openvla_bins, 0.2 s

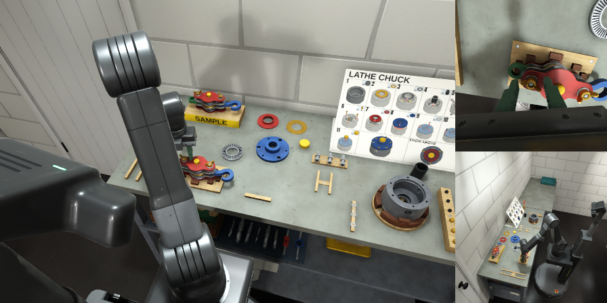R -152 17 1104, 7 67 74, 100 -4 -5, 40. Base. Camera 921, -7 -66 -75

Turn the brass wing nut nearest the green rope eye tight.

128 128 128 129 124 125 18 128 128 128
